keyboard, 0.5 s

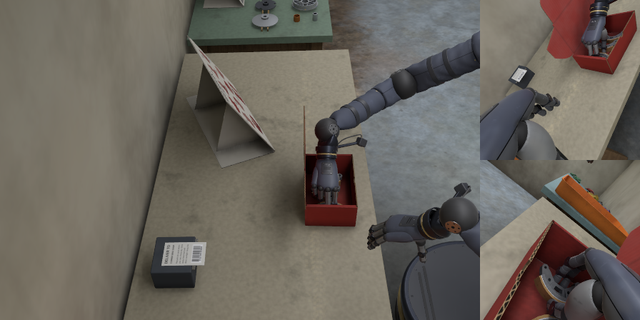R 186 1228 1076, -2 98 -20, -11 -20 -97, 23, tips 16 29 124, 23 66 125, 6 66 125, -10 43 56, -22 42 51. L 302 1048 776, 1 100 0, 83 0 -56, 96, tips 15 11 123, 21 -105 125, 4 -106 125, -13 -103 122, -28 -100 105. Base. Camera 1251, -5 69 72, 100 7 0

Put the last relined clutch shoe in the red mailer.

R> f1 z7 thumb -4 -30 10 index 2 19 5 middle 1 16 5
